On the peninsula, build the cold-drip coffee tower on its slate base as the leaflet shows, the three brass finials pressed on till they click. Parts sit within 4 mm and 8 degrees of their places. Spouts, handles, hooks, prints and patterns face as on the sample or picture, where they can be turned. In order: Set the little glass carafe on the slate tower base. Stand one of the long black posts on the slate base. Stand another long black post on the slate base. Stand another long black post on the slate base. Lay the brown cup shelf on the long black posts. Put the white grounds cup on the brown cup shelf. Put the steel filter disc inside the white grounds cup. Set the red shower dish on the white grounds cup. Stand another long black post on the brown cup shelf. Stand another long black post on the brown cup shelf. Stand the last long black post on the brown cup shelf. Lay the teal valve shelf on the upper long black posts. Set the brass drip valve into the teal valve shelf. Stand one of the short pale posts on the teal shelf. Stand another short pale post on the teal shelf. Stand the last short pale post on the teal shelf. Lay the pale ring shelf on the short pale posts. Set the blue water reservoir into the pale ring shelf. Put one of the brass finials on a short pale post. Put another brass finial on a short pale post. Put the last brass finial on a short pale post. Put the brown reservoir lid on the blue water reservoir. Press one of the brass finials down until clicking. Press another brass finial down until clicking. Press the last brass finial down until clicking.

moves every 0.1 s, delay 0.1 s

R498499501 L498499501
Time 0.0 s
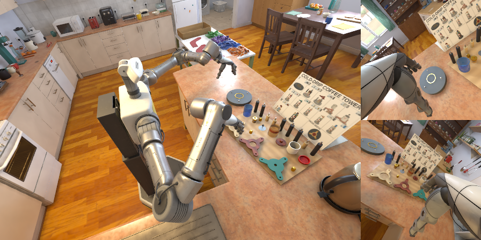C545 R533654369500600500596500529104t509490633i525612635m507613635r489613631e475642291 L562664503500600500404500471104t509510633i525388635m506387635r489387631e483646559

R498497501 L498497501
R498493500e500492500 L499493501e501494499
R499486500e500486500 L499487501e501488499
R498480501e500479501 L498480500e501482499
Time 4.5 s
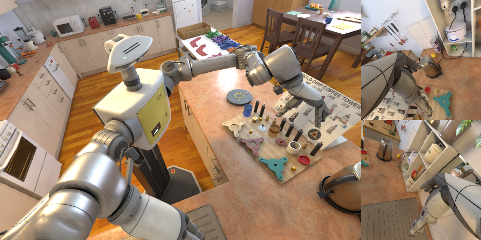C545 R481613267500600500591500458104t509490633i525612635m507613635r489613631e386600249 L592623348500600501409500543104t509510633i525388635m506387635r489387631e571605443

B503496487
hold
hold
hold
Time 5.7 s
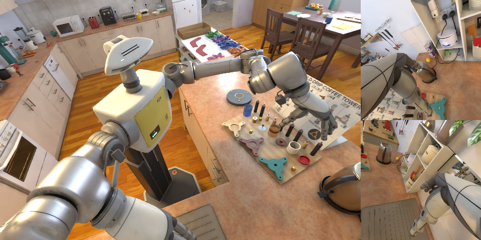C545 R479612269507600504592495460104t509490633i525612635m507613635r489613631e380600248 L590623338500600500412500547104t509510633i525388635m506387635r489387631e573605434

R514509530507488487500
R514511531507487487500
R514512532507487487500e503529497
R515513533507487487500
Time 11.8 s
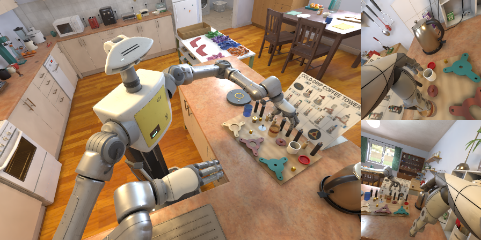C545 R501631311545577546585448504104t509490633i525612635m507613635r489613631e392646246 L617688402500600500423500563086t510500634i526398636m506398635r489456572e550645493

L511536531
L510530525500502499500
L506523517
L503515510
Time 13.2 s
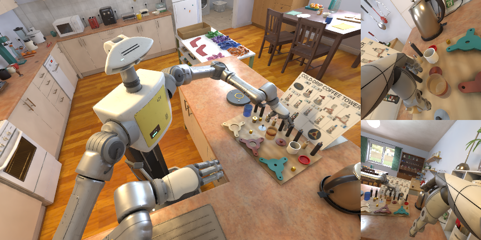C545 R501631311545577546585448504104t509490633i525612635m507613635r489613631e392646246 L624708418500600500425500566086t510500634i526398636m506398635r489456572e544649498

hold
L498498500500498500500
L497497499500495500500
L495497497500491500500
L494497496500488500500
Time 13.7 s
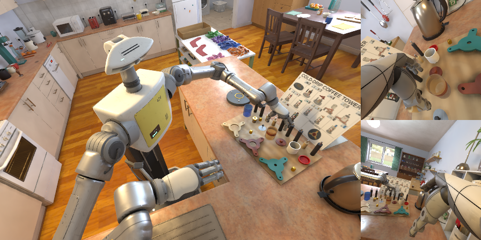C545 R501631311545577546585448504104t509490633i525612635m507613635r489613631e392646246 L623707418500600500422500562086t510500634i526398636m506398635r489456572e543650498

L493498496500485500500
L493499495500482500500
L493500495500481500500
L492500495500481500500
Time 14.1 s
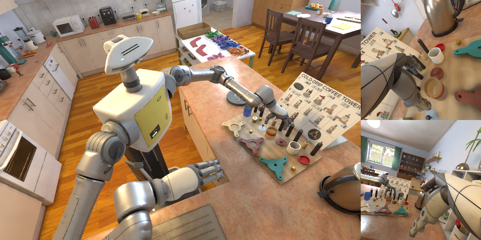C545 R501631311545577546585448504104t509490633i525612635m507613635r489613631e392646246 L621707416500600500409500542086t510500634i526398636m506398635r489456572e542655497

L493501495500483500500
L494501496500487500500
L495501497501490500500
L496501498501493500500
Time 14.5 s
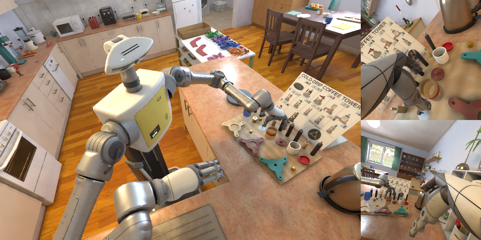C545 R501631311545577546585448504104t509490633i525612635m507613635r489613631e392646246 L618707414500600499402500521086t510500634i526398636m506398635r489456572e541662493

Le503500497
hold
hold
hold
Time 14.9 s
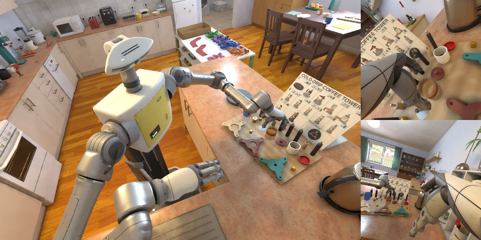C545 R501631311545577546585448504104t509490633i525612635m507613635r489613631e392646246 L618708413500600500401500516086t510500634i526398636m506398635r489456572e542663491

L499507501t500497500i500503500m500503500
L498515501t501494500i500506500m500507500
L498519501t502491500i500509500m500510500
L498517501t502489500i500511500m500511500
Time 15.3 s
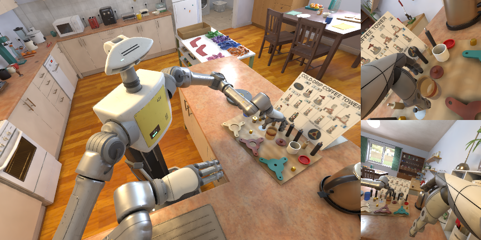C545 R501631311545577546585448504104t509490633i525612635m507613635r489613631e392646246 L618712413500600500401500516077t511496634i526402636m506403635r489456572e541664491

L499513501t502489500i500511500m500511500
L499508500t502490500i500511500m500511500
L499504500t501497500i500505500m500505500
Lt500502500i500501500m500498500
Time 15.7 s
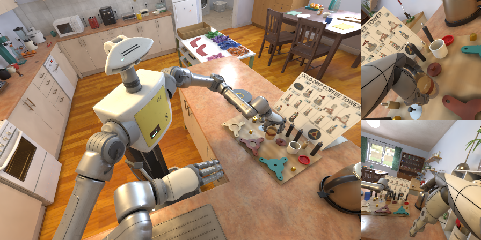C545 R501631311545577546585448504104t509490633i525612635m507613635r489613631e392646246 L618717413500600500401500517054t513485634i526415636m506415636r489456572e539667490

Lt500494499i500502499m500503499r500500499
Lt501485498i499506499m500507498r500500497
Lt501480497i499510499m500511498
Lt501481497i499510499r500500497
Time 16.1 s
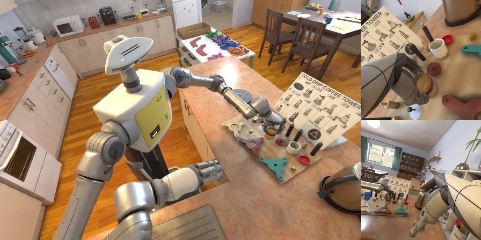C545 R501631311545577546585448504104t509490633i525612635m507613635r489613631e392646246 L617717414500600500401500516052t513484634i526416635m506415635r489456570e539667490

Lt501480497i499512499m500512498r500500497
Lt501480497r500500497
L499498501t501479497i499510499m500511498r500500497
L499492501t501479497r500499497
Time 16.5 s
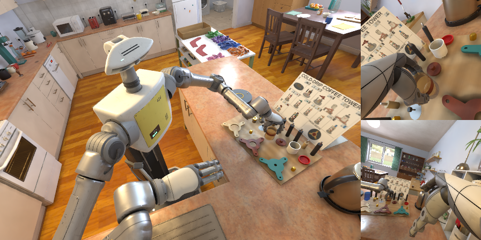C545 R501631311545577546585448504104t509490633i525612635m507613635r489613631e392646246 L617717414500600500401500516051t513484634i526417636m506417635r489456566e539667490

L499485503t501479496r500499497
L498475509t501479496r500499497
L495468518500499500500t501479496r500499497
L492464530500497500500t501479497
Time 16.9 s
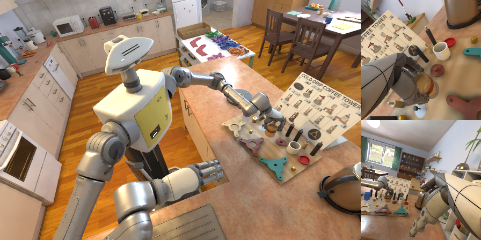C545 R501631311545577546585448504104t509490633i525612635m507613635r489613631e392646246 L617710416500600500401500516051t513484634i526417636m506416636r489455562e540664492

L491464540500496500500t501479497r500499498e490469532
L490466546500495500500t501479497r500499499e486465535
L489470550500494500500t501479496e481465535
L489473552500494501500t501479496e477463535
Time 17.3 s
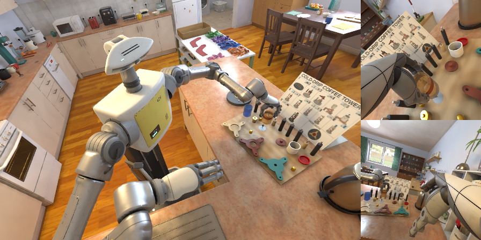C545 R501631311545577546585448504104t509490633i525612635m507613635r489613631e392646246 L613696433501600500401501510051t513484634i526417636m506416636r489454560e535652505

L489474552500494501500t501479496e476460532
L488474552500493500500t501479497
L488475552500493500500t501479497
L488477551501494501500t501479497
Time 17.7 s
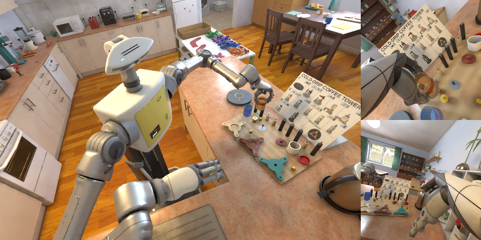C545 R501631311545577546585448504104t509490633i525612635m507613635r489613631e392646246 L609685455500600499400500500051t513484634i526417636m506416636r489453560e524636520

L488481550501494501500t501479496
L489492550501494500500t501479496
L489504551501494500500t501479496
L489517551501494500500t501479496
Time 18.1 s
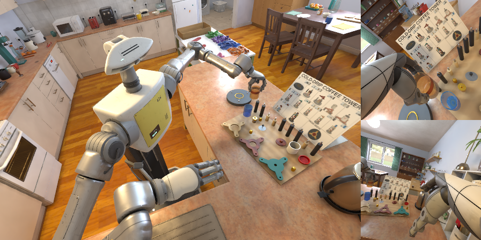C545 R501631311545577546585448504104t509490633i525612635m507613635r489613631e392646246 L605680476500600500400500492051t513484634i526417636m506416636r489453560e510625529

L489525550501494500500t501479496
L489530549501494500500t501479497
L489530548500494500500t501479497
L489530547500494500500t501479497
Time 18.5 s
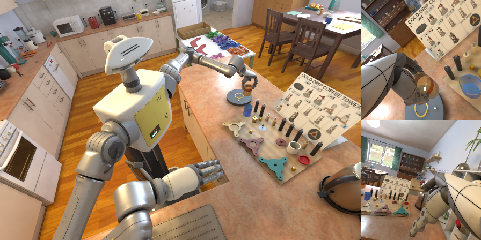C545 R501631311545577546585448504104t509490633i525612635m507613635r489613631e392646246 L601691497500600500401499484051t513484634i526417636m506416636r489453560e497632533

L489530545501494500500t501479496e480512502
L490528540501495500500t501479496
L492523533501496500500t501479496i498510498
L493518523t501479496
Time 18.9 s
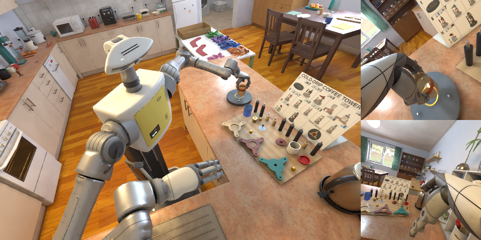C545 R501631311545577545585448504104t509490633i525612635m507613635r489613631e392646246 L597704516499600500403499476051t513484634i526417636m506416636r489453560e488638534

L495512513t501479496
L497506505t501479496
Lt501479496
L499498500t501479497
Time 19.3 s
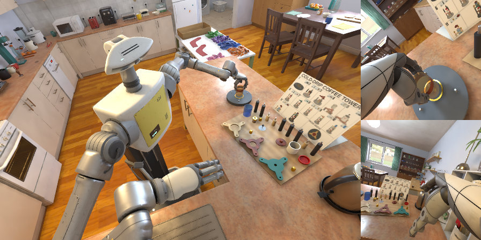C545 R501631311545577545585448504104t509490633i525612635m507613635r489613631e392646246 L596709521499600500403499475051t513484634i526417635m506416636r489453560e486641533

Lt501479497
L499498500500500499500t501479497
Lt500479496
L499499499t500479496
L499501497501500500500t500479496
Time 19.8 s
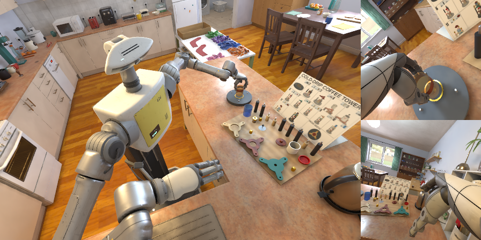C545 R501631311545577545585448504104t509490633i525612635m507613635r489613631e392646246 L596709521500600500403500475051t513484634i526417635m506416636r489453560e486641533

L499503497t500479496
L499504498t500479497
L499505500t500479497
L499504500t500479497
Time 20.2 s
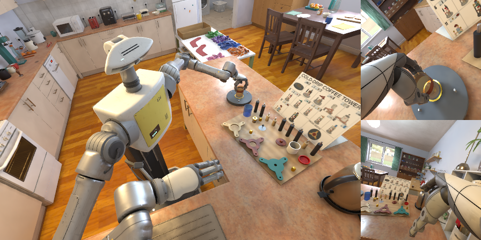C545 R501631311545577545585448504104t509490633i525612635m507613635r489613631e392646246 L596710520500600501403500475051t513484634i526417635m506416636r489453560e486643533

L499503500t500479496
L498502499t500479496
L498501499t500479496
Lt500479496
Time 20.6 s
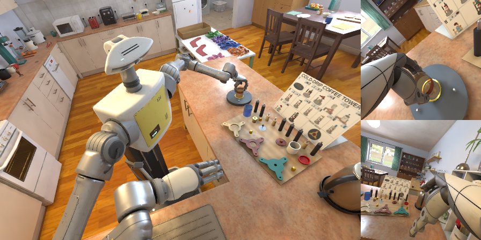C545 R501631311545577545585448504104t509490633i525612635m507613635r489613631e392646246 L596712520500600501403500475051t513484634i526417635m506416636r489453560e486644532

Lt500479497
Lt500479497
Lt500479497
Lt500489499i500505500m500505499
Lt500500499i500500501m500501500
Lt500501500i500499500m500499500
L499498500
Lt500500501i500499499m500499500
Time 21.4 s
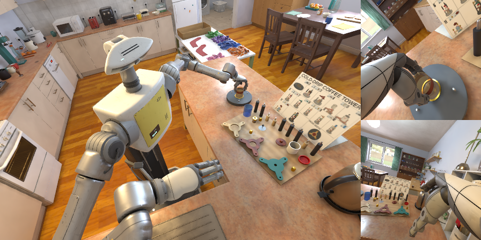C545 R501631311545577545585448504104t509490633i525612635m507613635r489613631e392646246 L596712520500600501403500475054t513486634i526416636m506415636r489453560e486644532

Lt500501500i500498500m500499500
Lt499504500i500495500m500495500
L499498500t499506499i500492500m500492499r500502505
L499494500t499504500m500493500r500503507
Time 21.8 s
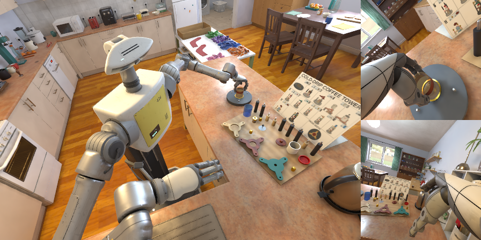C545 R501631311545577545585448504104t509490633i525612635m507613635r489613631e392646246 L596712520500600501403500475060t512489634i526412635m506412636r489453560e486644532

L498489500r500503507
L498483500r500501506
L499479499r500500504
L499479500r500500503
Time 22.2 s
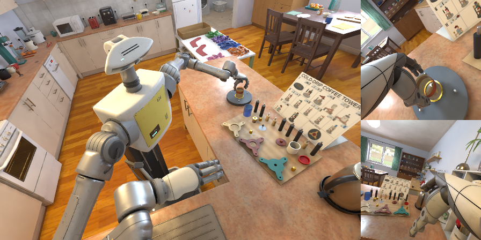C545 R501631311545577545585448504104t509490633i525612635m507613635r489613631e392646246 L596707520500600501403500475069t512492634i526407635m506406636r489457569e486642533

L499483500
L499489499r500500501
L499494500
L499497500
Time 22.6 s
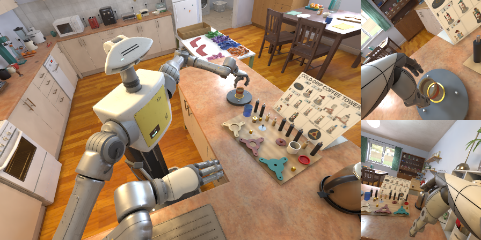C545 R501631311545577546585448504104t509490633i525612635m507613635r489613631e392646246 L596701520500600501403500475069t512492634i526407635m506406636r489457571e486637534

hold
hold
L500495496t500497500i500504500m501504500
L503491491t501496500i500505500m501505500
L507488482i500505500m500505500
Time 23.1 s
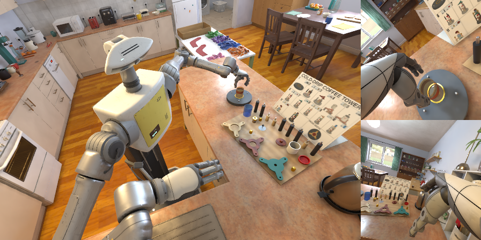C545 R501631311545577545585448504104t509490633i525612635m507613635r489613631e392646246 L596700519500600501403500475066t512491634i526409635m507408636r489457571e486637534

L510487474t501496500i500503500m500504500e517494498
L514488465500499500500t500501500i499500500m500501499e524494496
L517490457t500495500i499503500m500503499e530498493
L518493453499499500500t500499500i500501500m500501500
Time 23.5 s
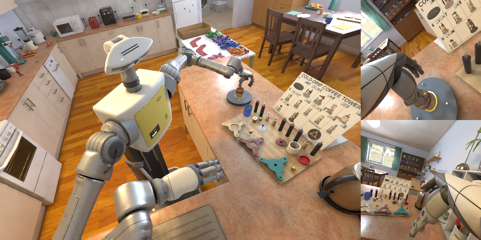C545 R501631311545577545585448504104t509490633i525612635m507613635r489613631e392646246 L602696507500600501403500474059t512488634i525412635m507413635r489457571e493635533

L519494452499499500500t500497500m500501500
L519496452
L519497452500499499500
L519499452
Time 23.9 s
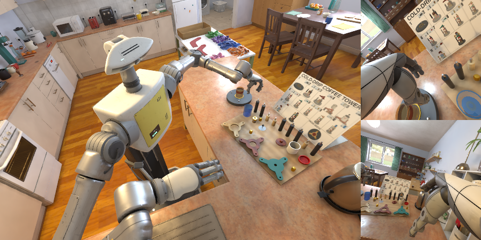C545 R501631311545577545585448504104t509490633i525612635m507613635r489613631e392646246 L610694487499600501404500473055t513485634i526414635m507414635r489457571e508637528

L518500454499499500500
L516501461
L513503468
L508503477
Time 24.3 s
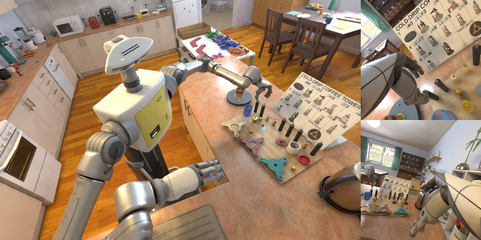C545 R501631311545577545585448504104t509490633i525612635m507613635r489613631e392646246 L618695469499600501404500471055t513485634i526414635m507414635r489457571e522644518

L504503485
L501501493
hold
hold
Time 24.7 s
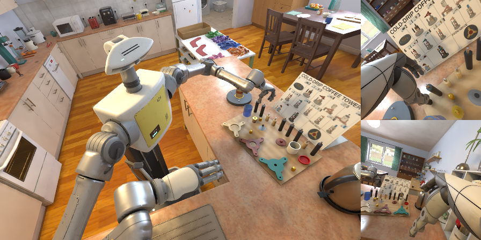C545 R501631311545577545585448504104t509490633i525612635m507613635r489613631e392646246 L620696463500600500404500472055t513485634i526414635m507414635r489457571e527649514

hold
L499509500t500497500i500503500m500503500
L499518500t501494500i500507500m500507500
L499522500500499499500t501491500i500510500m500510500
L499521500t502489500i500511500m500511500
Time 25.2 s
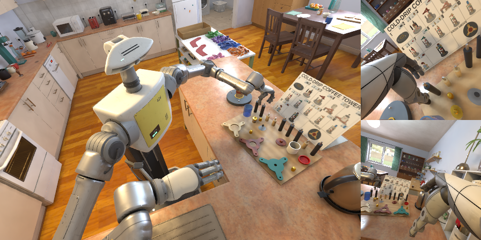C545 R501631311545577546585448504104t509490633i525612635m507613635r489613631e392646246 L620701463500600500404500471046t513481634i526418635m507419635r489457571e527651513

L498519500t502489500i500511500m500511500
L498516500t502490500i500511500m500511500
L499511500t501491500i500505500m500505500
L499507500t501497500i500505500m500504500
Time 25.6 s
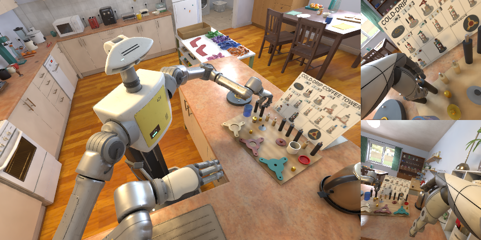C545 R501631311545577545585448504104t509490633i525612635m507613635r489613631e392646246 L620709463500600500404500471020t515468634i526432636m507432635r489457571e525656511

L499503500
L498501500t501488496i499507498m500507497r500500499
Lt503474490i498512495m499512494r500500497
Lt504464483i497517493m499516492
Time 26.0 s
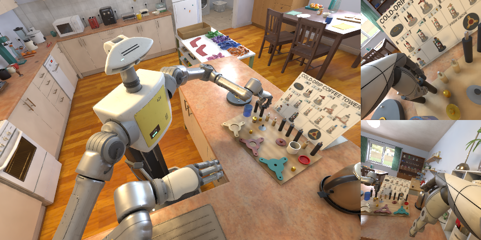C545 R501631311545577546585448504104t509490633i525612635m507613635r489613631e392646246 L620711463500600500404500471015t516465634i526435635m507435635r489457571e525657511

Lt504466484r500500497
Lt504467485i496519493m499516493r500500497
L499498500t503467485m499517492r500500497
L499492500t503468486r500499497e503494501
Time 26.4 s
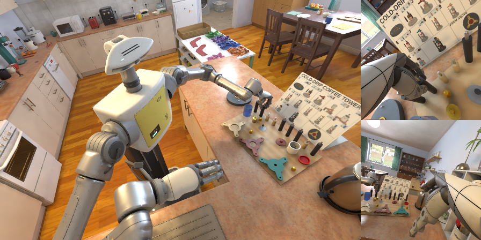C545 R501631311545577546585448504104t509490633i525612635m507613635r489613631e392646246 L620711463500600500404501471012t516463633i526434635m506435635r489457566e525658511

L499484500t502472488i497516494m499514493r500499497e504489503
L498473502t502476491i498514495m499512495r500499497e504483506
L498463505t501480493i498512496m500510496r500499497
L498453509t501483494i498511496m501508496
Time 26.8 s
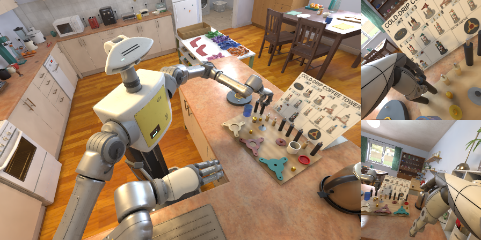C545 R501631311545577546585448504104t509490633i525612635m507613635r489613631e392646246 L620703463501600500404501471012t516463633i526434635m506436635r489455563e526653513

L497447512t500485495i498510497m500507497r500499498
L497446513500499501500t500486495i498509497m500506497r500499499
L497451514t501482494i498511496m499508496r500499499
L497462518500499500500t501478492i497513495m500510495
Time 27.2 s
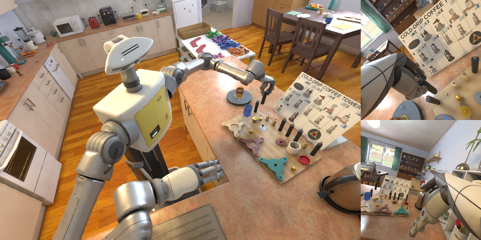C545 R501631311545577546585448504104t509490633i525612635m507613635r489613631e392646246 L620682468500600500405500470013t516464634i526434635m507436635r489454560e526640518

L496475524500498500500t502473489i497515494m499512494
L495489534500497500500t502470488i496516494m499513494
L493501542500497500500t502469486i497517493m499514493
L492513548500496500500t502469486e475502513
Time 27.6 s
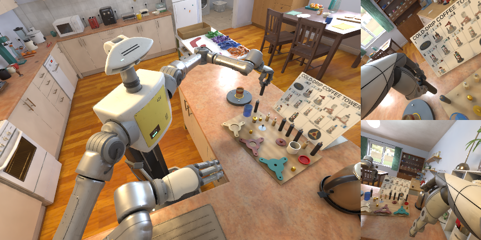C545 R501631311545577546585448504104t509490633i525612635m507613635r489613631e392646246 L618674483500600500406500467012t516464633i526434635m506436634r489454560e519632524

L492522551500496499500t502470487m500513494e475508511
L493526551500496499500t502472488
L493527550500496499500t501474490i496516494m500512495
L493528549500496500500t501477492i496514495m500510496
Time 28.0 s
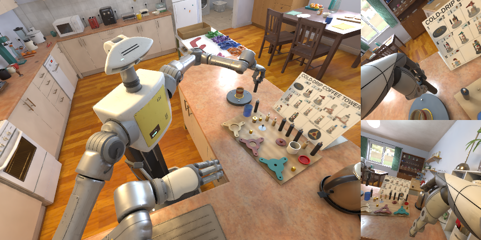C545 R501631311545577546585448504104t509490633i525612635m507613635r489613631e392646246 L616683501501600499407500462012t516463633i527435635m506436634r489454560e510635527

L492529547500496500500t500480492i496513495m500509496
L493526541501497499500t500482494i497511496m500507497
L494523533501498499500t499485495i498510497m500506497
L496517523t500483494i498511496m500507497
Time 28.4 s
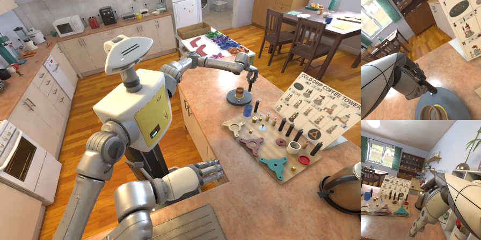C545 R501631311545577546585448504104t509490633i525612635m507613635r489613631e392646246 L614695520501600499409500458013t516464634i526434635m506436635r489454560e503641529

L497512514t500481493i498512495m500508496
L498505505500499500500t500478492i497514495m500509496
L498501501t501475490i497515494m500511495
Lt501470487i497517493m500513494
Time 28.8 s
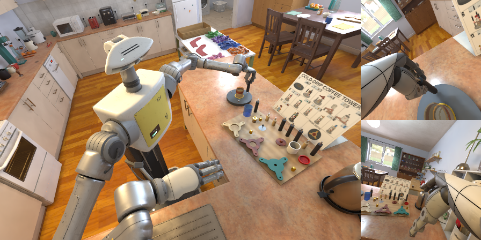C545 R501631311545577545585448504104t509490633i525612635m507613635r489613631e392646246 L613700526501600498410500457013t516464634i526434635m506436635r489454560e501643529

L498498499501500499500t501470487
Lt501471488
Lt501472488
Lt501473489i496516494m499512494
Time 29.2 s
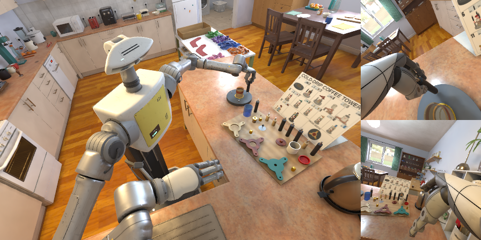C545 R501631311545577545585448504104t509490633i525612635m507613635r489613631e392646246 L613700526502600499410501457012t516464633i527435635m507436635r489454560e501644529

Lt500476491i496515495m499511495
Lt500478492i497514495m499510496
L499498499t499479492i497514495m500509496
Lt499481493i497513495e501495501
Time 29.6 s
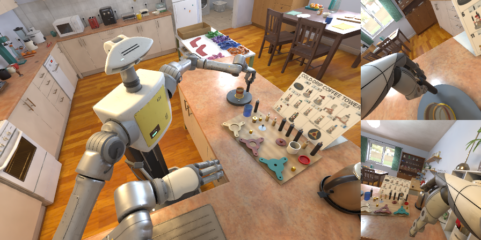C545 R501631311545577545585448504104t509490633i525612635m507613635r489613631e392646246 L613700526502600499410501457012t516464634i526434635m506436635r489454560e501644529

Lt499482494m500508497
Lt499482494
Lt499479492m500509496
L499499499t499478492i498513495
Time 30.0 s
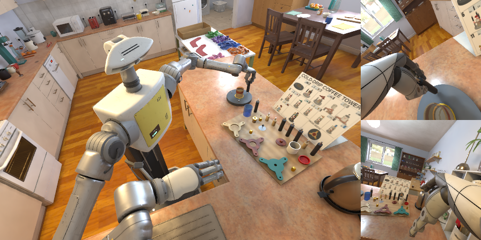C545 R501631311545577545585448504104t509490633i525612635m507613635r489613631e392646246 L613700525502600499410501457013t516465634i525435635m506437635r489454560e501642529

L498501498502500499500t499477492i498514495
L498503498503500499500t500475490i498515494m500510495
L498504498t500475490
L499505499t499476491
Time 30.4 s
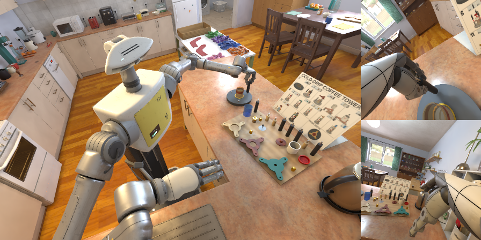C545 R501631311545577545585448504104t509490633i525612635m507613635r489613631e392646246 L613701525502600502410503457013t516464634i526435635m507436635r489454560e501644529

L499505500t499476491i497514495
L499506500t499477491m499510495
L498509500t499477491i497513495
L498511500t499478492m499509496
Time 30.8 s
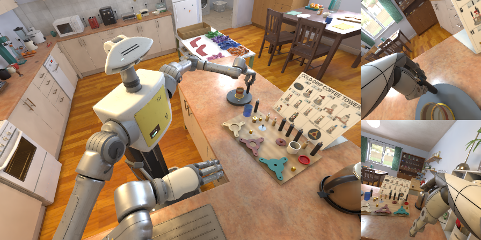C545 R501631311545577545585448504104t509490633i525612635m507613635r489613631e392646246 L613704525503600502410503457013t516464634i527435635m507436635r489454560e501645528

L498511500t499478492
L498510500t499476491i496514495m499510496
L499508501t500475490i496515494m499511495
Lt500474490
